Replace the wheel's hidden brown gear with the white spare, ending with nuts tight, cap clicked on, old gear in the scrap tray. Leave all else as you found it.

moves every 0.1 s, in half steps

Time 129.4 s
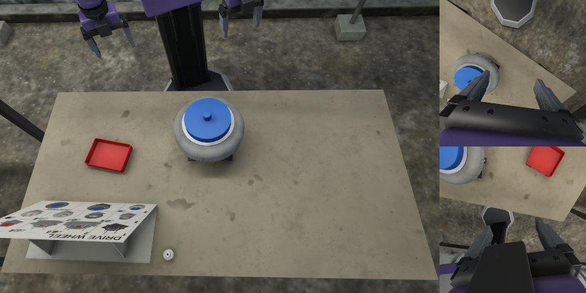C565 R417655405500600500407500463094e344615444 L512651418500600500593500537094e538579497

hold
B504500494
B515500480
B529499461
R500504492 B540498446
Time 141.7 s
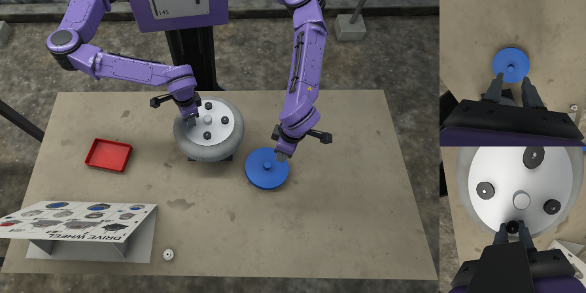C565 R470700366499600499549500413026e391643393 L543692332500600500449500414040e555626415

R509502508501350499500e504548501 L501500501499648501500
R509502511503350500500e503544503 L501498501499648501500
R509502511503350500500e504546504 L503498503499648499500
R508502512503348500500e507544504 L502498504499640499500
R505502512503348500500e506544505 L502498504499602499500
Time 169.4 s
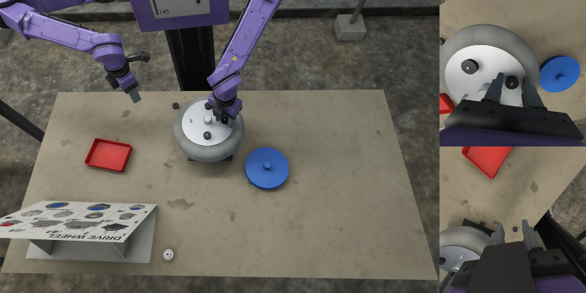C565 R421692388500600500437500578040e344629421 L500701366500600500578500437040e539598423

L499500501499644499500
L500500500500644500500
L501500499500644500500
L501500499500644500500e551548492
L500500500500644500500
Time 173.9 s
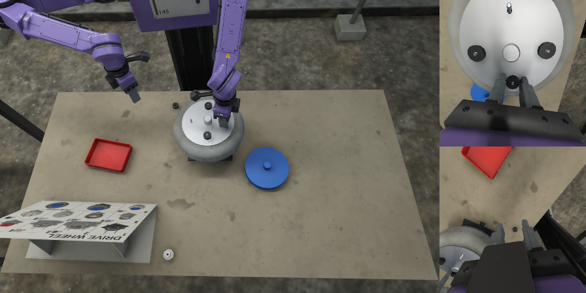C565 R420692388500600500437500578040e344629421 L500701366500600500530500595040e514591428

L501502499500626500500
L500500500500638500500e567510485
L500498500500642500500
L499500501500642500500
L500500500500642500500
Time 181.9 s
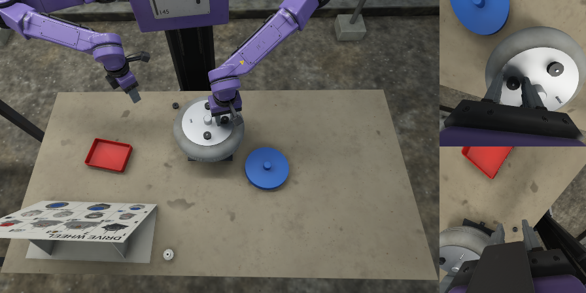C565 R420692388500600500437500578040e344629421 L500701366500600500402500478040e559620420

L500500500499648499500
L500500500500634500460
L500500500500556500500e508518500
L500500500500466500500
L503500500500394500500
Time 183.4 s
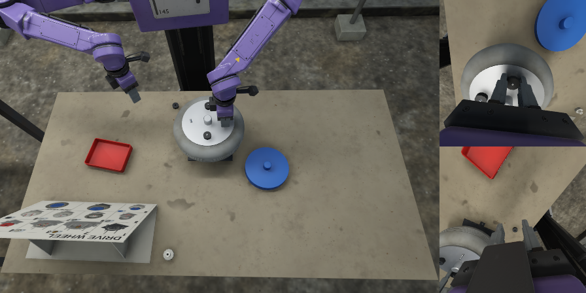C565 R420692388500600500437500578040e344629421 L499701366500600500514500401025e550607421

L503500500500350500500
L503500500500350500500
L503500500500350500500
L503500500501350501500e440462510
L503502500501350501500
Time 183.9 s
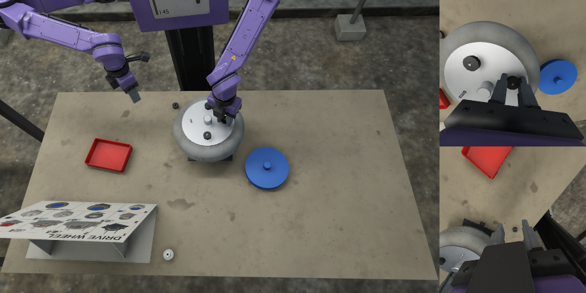C565 R420692388500600500437500578040e344629421 L499701366500600500593500462025e539598423

L503502500501350501500
L503502500500352500500e433474512
L503502500500352500500
L503502500500350500500
L503502500500350500500
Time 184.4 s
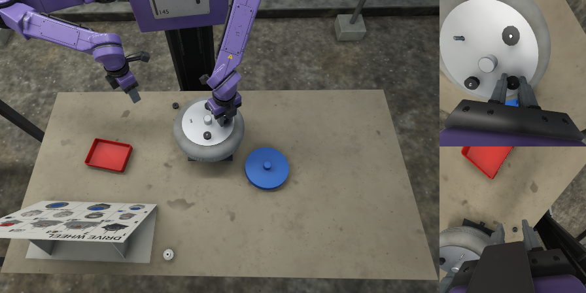C565 R420692388500600500437500578040e344629421 L499701366500600500585500552025e526592426

L503502500500350500500
L501502499500350500500e433492512
L501500499500358500500
L501496499500398500500
L503490500500442500500
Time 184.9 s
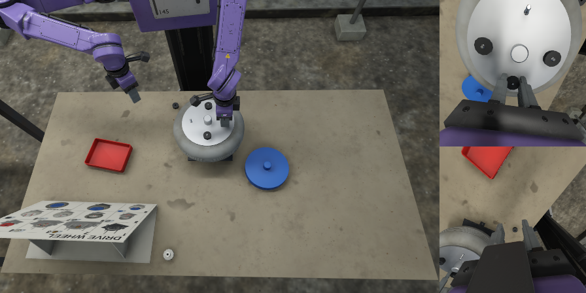C565 R420692388500600500437500578040e344629421 L499701366500600500503500600025e512590428

hold
hold
hold
hold
L500484500
L500472500
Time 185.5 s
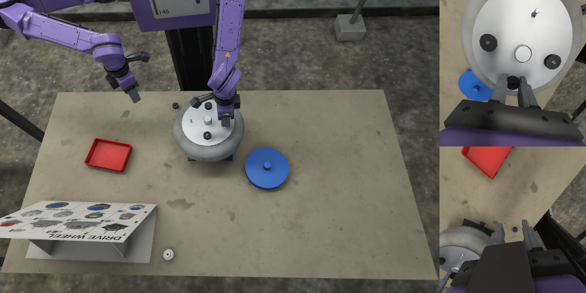C565 R420692388500600500437500578040e344629421 L499699366500600500492500600025e511590429

L501462501
L501462501500508500500
L500472500500532500500
R503500500 L500486500500562500500
R515500492 L500494500500586500500
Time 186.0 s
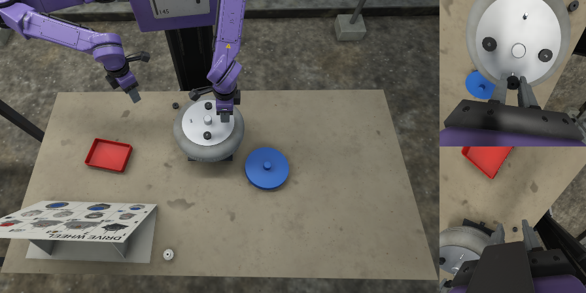C565 R420692388500600500437500578040e344629421 L500693366500600499506501600025e513587432

R533500481 L503500500500592500500
R562500467e551488446 L513502504500574500500
R585500453e574488430 L529504504500550500500
R606500442 L551506509500536500500
R618500434 L573512515500536500500
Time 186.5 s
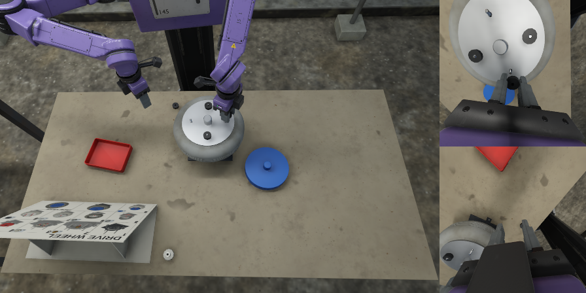C565 R432692381499600500437499578040e355627411 L503693367500600499552501585025e522587431

R625498433499502499500e619488427 L590522519501542499500
R628498432e623498436 L600536520501546499500
R628498432e627502445 L605554521501546499500
R627500431e629508455 L600570520500544500500
R627500431e631512465 L587592519500540500500
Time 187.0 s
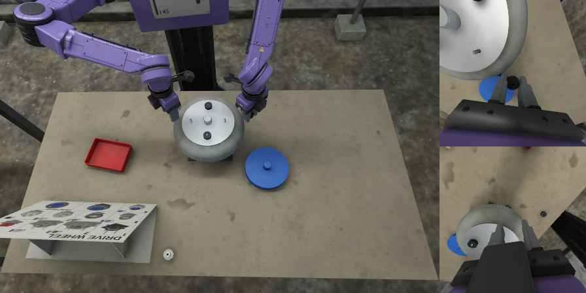C565 R457692368499600501438499578040e380625398 L522701371500600500575500566025e536589431

R627498431e633518475 L572610516500534500500
R620498433499502499500e635520484 L557624514500526500500
R609500439e629522495 L547630510499520499500
R587500452e606520502 L534628507499516499500
R563500466e575518506 L523618504499512499500
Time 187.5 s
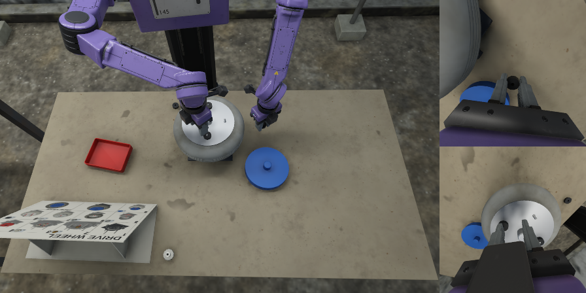C565 R479692356499600501438499579040e407629394 L534723373499600500586500551025e544602422

R536498481 L513594504
R515498489 L504568501
L500538500
L499518501500500500515
hold
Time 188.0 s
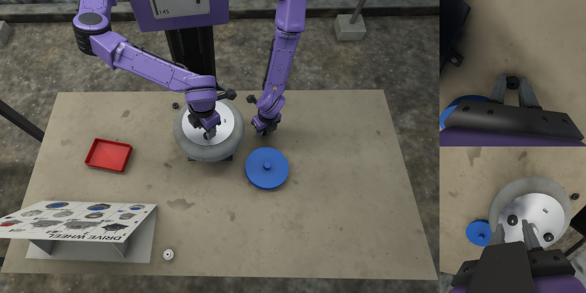C565 R485692352500600500438500579040e413631395 L536739374500600500588500547040e544612416

hold
hold
L500498500
L500484500
L500468500
L499456499
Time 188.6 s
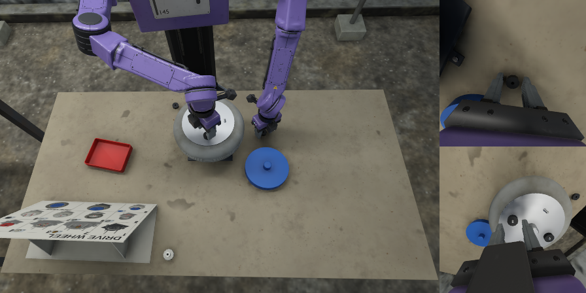C565 R485692352500600500438500579040e413631395 L536737374500600500588500547040e545611417

L499458501
L499470501
L500484500
L500494500500500500500
hold
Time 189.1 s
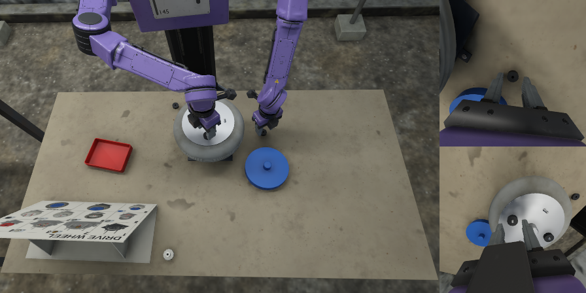C565 R485692352500600500438500579040e413631395 L536732374500600500588500547040e545607419

hold
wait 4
R500518500 L504488504500504500500e513492509
R500536500 L509472511500506500500
R499550499 L518448519500512500500
R500548497 L525426526500518500500
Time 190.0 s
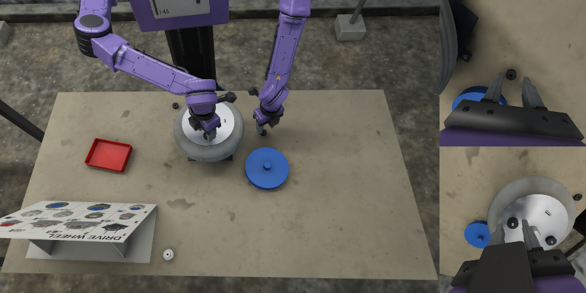C565 R485696352500600500438500579040e413632394 L537728375500600500589500545040e547604422

R499534499 L533406535500524500500
R500518500499492499460 L536394541500526500500
R500506500499454499500e494516497 L539388543500528500500
R501502499499410499500 L539388543500528500500
R501502499500374500500e493534496 L537396539501528499500e544458601
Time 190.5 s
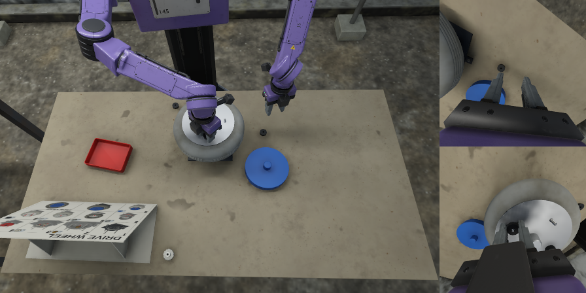C565 R485701352500600500425500566025e413636394 L544707382500600499596501528040e555591439

R500502500500356500500 L533406535503524500500e539468591
R500502500500350500500 L527426527503518500500
R500502500500350500500e494532497 L521448519503520500500
R500502500500350500500e500536500 L512470511501552499500
R500502500500350500500 L504486504501594499500
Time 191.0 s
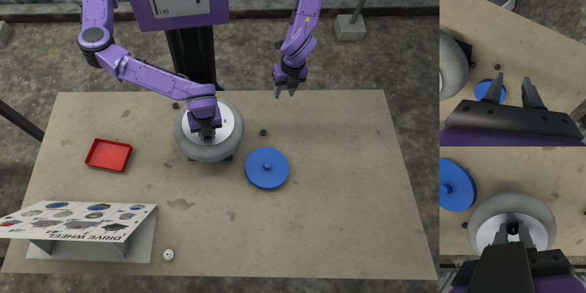C565 R485701352500600500402500481025e412642393 L549693387500600499599500514040e562586453

R500502500500350500500e500536500 L501496501500626500500
R500502500500350500500 L500500500500640500500e572556519
R501502499500350500500 L500500500500644500500
R501502499500348500500e503528503 L500500500500644500500
R501502499500348500500 L501500499500644500500
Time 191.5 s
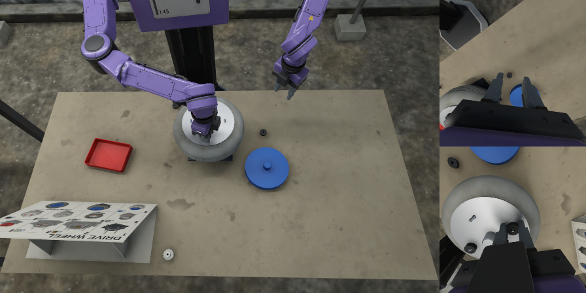C565 R485701352500600500477500403025e412648394 L550692388499600500567500426040e575597457

R500502500500348500500e507528504 L501500499499644499500e552562511
R500502500500350500500 L501500499499646499500
R500502500500350500500e507530504 L500500500499646499500
R500502500500350500500 L500500500500646500500
R501502499499350501500e510530507 L500500500500644500500e532556507
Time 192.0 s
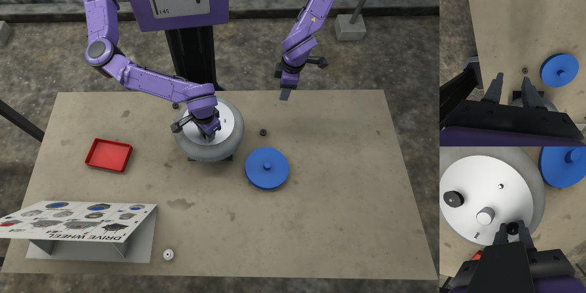C565 R485701352500600500565500424025e412653394 L550692388500600500482500402040e584608459

R501502499499350501500 L501502499500644500500
R501502499499350501500e513528506 L501502499500646500500
R501502499500350500500 L501500499499646499500
R501502499500348500500e509526508 L500500500500646500500
R501502499500348500500 L500500500500646500500
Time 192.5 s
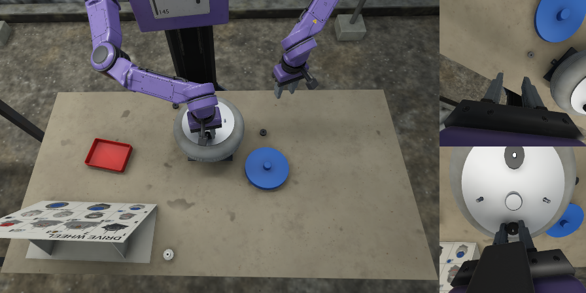C565 R485700352500600500596500528025e414658396 L550692388500600500404500473040e588617460

R501502499500364500500e509522508 L500502500500638500500
R501502499500440500500 L501502499500600500500
R501502499500530500515e500500500 L501500499499556501500
R501502499500600500500
R500502500500634500500e495484493 L500500500
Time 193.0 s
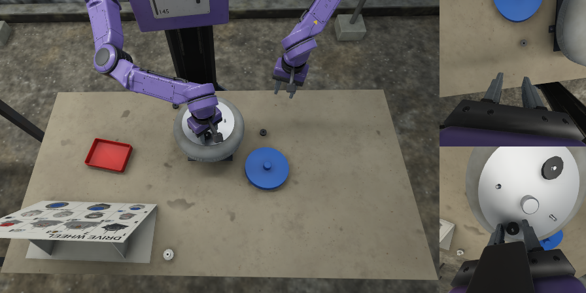C565 R485701352500600500583500555040e415659396 L550692388500600500407500536040e590621460

R500500500500642500500
R499498501500644500500e494482495
R499498501500646500500
R499500499500646500500e494480495
R500500500500646500500
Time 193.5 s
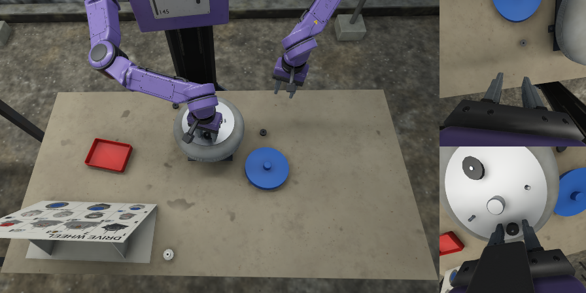C565 R485701352500600500591500459040e413655395 L550692388499600500407500536040e590622460

R500500500500646500500e496478496
R500498500500646500500
R500500500500644500500e497476497
R500500500500644500500e496478499
R500500500500644500500
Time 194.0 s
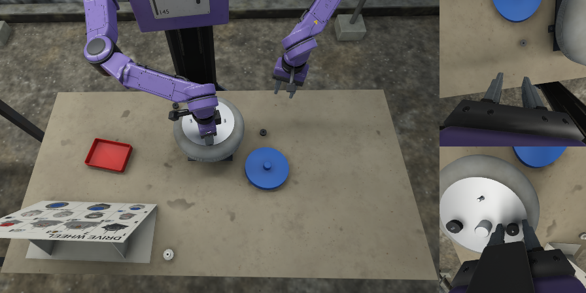C565 R485701352500600500514500401040e412650394 L550692388499600500407500536040e590622460

R497500500500646500500e497474497
R499498499501646499500
R499500501501646499500e500476497
R500498500500646500500
R500500500500644500500e500478500
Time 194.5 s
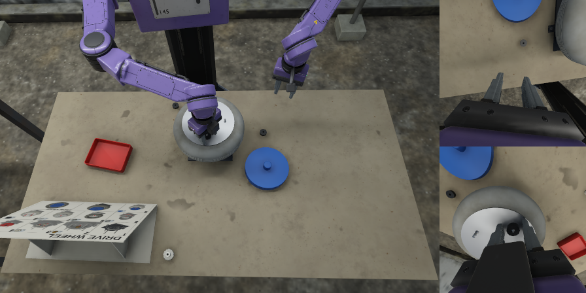C565 R485701352500600500423500436040e412644394 L550692388499600500407500536040e590622460

R500500500500644500500
R500500500500644500500e501476501
R500498500500646500500 L500500500
R500498500500646500500e503472503
R499500501499630499460
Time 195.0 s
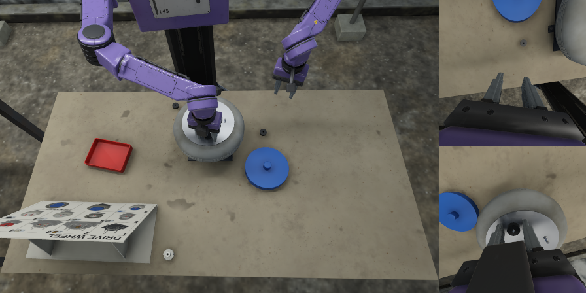C565 R485701352499600500402499522040e413638394 L550692388499600500407500536040e590621460

R499500501499554499500
R500498500500466500500e497508500
R501498499500394500500
R501498499500362500500e497532497
R501498499500352500500
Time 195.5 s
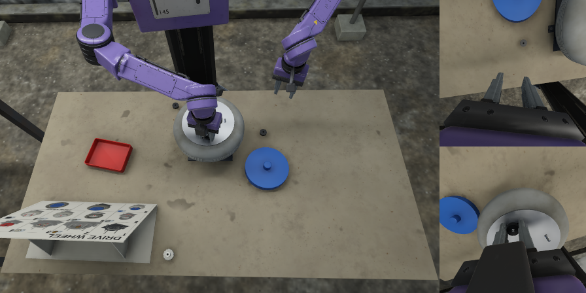C565 R485701352500600500402500519025e412639394 L550692388499600500407500536040e590622460

R501498499500348500500e497534497
R501498499500348500500
R501498499500348500500e503536500
R501498499500348500500
R501498499500348500500e504532501
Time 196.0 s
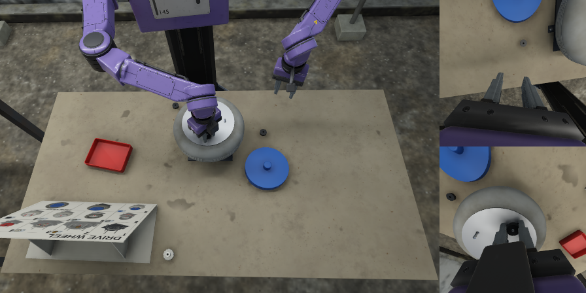C565 R484701352500600500434500425025e412646394 L550692388499600500407500536040e590621460

R501498499500348500500
R501498499500348500500e502534504
R501498499500348500500
R501498499500348500500e503530506
R501498499500350500500
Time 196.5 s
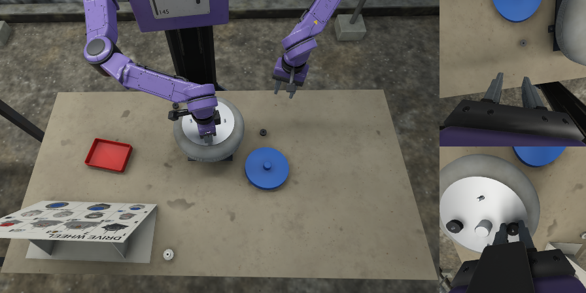C565 R484701352500600500532500405025e412651394 L550692388499600500407500536040e590622460

R501500499500350500500e506528505
R501500499500348500500
R501500499500348500500e507528507
R501500499500348500500
R501500499500348500500e509528508
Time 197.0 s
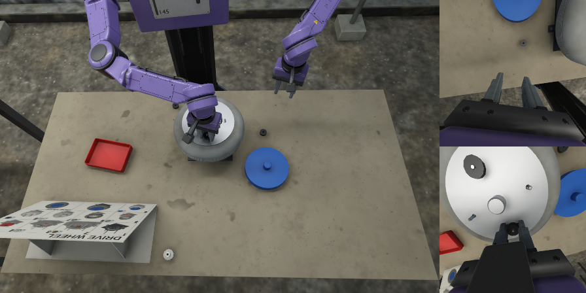C565 R485701352500600500595500470025e413656395 L550692388499600500407500536040e590622460

R500500500500348500500
R500500500500348500500e513526506
R500500500500348500500
R500500500500358500500e512524508
R500500500500396500500
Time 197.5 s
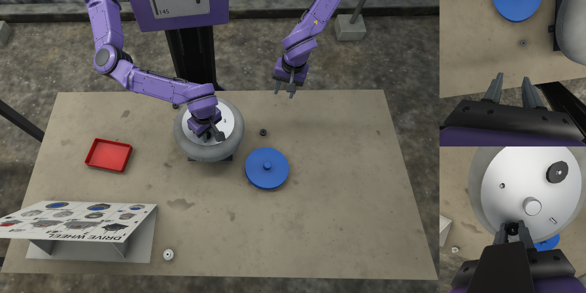C565 R485701352500600500566500575025e415660396 L550692388499600500407500536040e590622460

R500500500500442500500
hold
hold
hold
hold
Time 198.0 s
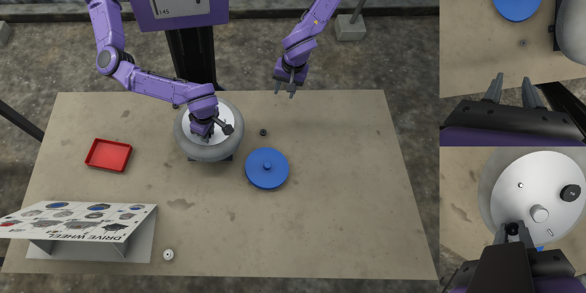C565 R485701352500600500545500589025e415662397 L550692388499600500407500536040e590622460

R501500499500544500515
R500500500500588500500e496488496
R500500500500624500500
R500500500500636500500e494484495
R500498500500640500500
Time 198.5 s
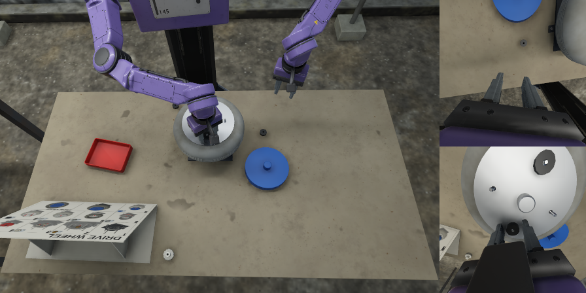C565 R485701352500600500590500543040e414659396 L550692388499600500407500536040e590621460

R500500500500642500500e494482495
R499498499500642500500
R500500500500642500500e493482496
R500498500500642500500
R499500501500642500500e493480496
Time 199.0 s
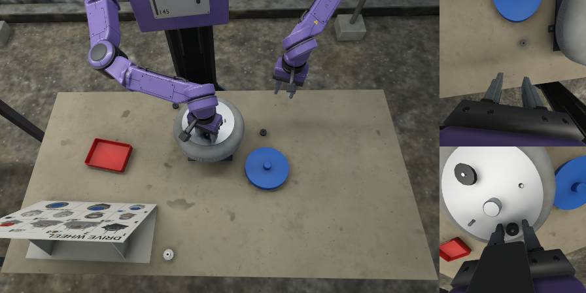C565 R485701352500600500590500457040e413655395 L550692388499600500407500536040e590622460

R500500500500642500500
R500500500500642500500e497480497
R500498500500642500500
R500500500501642499500e497482497
R499498501500642500500
